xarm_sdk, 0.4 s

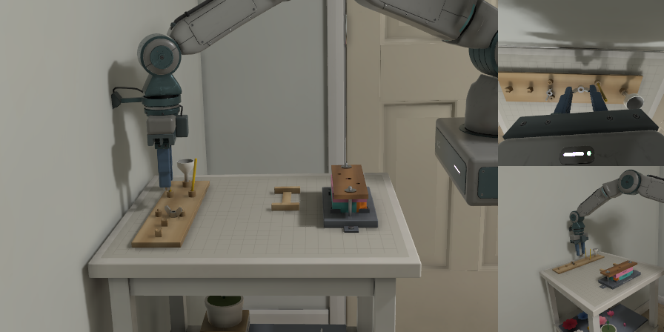R 707 193 880, 1 0 -100, 11 -99 0, 33. Base. Camera 439 1438 1242, 9 -96 -26, -100 -8 -4
arm.set_servo_cartesian([707.0, 193.5, 879.7, -180.0, -0.8, 6.5])
arm.set_gripper_position(256)
base.move(0.0, 0.0, 0.0)

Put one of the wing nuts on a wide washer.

arm.set_servo_cartesian([634.9, 180.9, 952.7, -180.1, -0.4, 29.4])
arm.set_gripper_position(213)
